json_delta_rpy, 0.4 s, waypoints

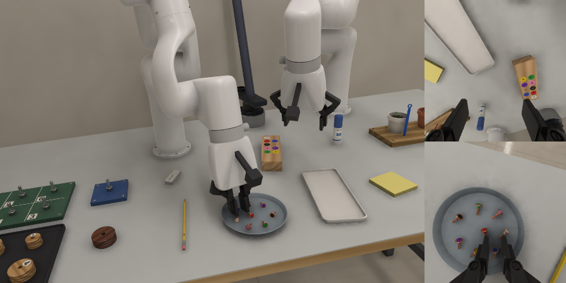R 467 -284 36, 24 1 -97, 5 -100 0, 19. L 384 -52 154, -14 17 -97, -77 -64 0, 82. Camera 1022 -535 482, -85 31 -43, 37 92 -8

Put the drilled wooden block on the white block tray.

{"right": {"position": {"x": 0.1, "y": 0.0, "z": -2.7}, "rotation": {"roll": 0.0, "pitch": 0.0, "yaw": -0.1}, "grip": 0.00}, "left": {"position": {"x": 0.1, "y": -0.1, "z": 0.0}}}
